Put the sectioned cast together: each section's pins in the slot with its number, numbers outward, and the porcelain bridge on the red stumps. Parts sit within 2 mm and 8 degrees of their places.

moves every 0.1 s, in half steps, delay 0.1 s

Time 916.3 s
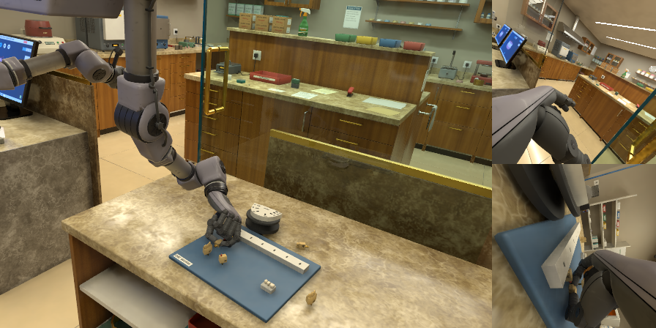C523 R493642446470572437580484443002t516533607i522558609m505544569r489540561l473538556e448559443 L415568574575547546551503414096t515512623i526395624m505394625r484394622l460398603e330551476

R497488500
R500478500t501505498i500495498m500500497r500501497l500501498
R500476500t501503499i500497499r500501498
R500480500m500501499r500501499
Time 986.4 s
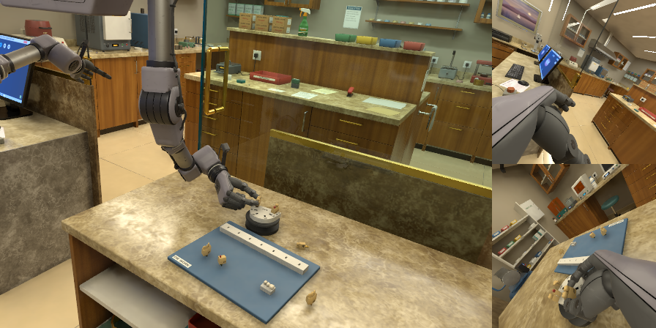C523 R518628485594528479473520406008t515530624i522561625m505545564r488542557l472540552e453558471 L366568604555547569578503437096t515512623i526395624m505394625r484394622l460398603e320551483

Rt501509498i500492498m500500499l500500499
Rt501510497i499491497r500501499
Rt501512497i499489497
Rt501513496i499488496m500500499
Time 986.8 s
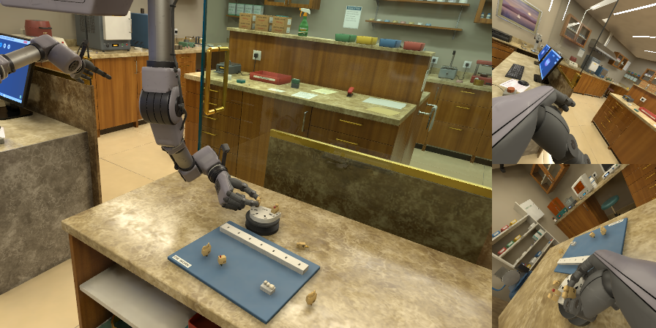C523 R518628485594528479473520406008t515530624i522561625m505545564r488542557l472540551e453558471 L366568604555547569577503437096t515512623i526395624m505394625r484394622l460398603e320551483

R499502498t501515495i499486495
R499504498t502518494i499484493
R497506500500504500500t503525490i498477489
R496508501500508500500t503526490i498476489
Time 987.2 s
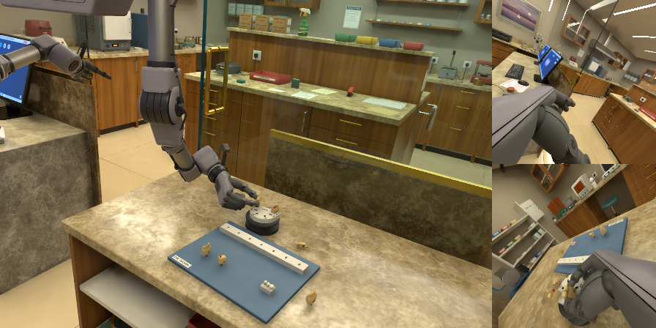C523 R518628485594528479473520406007t514531624i522560625m505545563r488543556l472540551e453558471 L366568604555547569578503437096t515512623i526395624m505394625r484394622l460398603e320551483

R496510501501508502500t503527490i498476489
R496514498500506503500t504527490
R494516495
R492518496
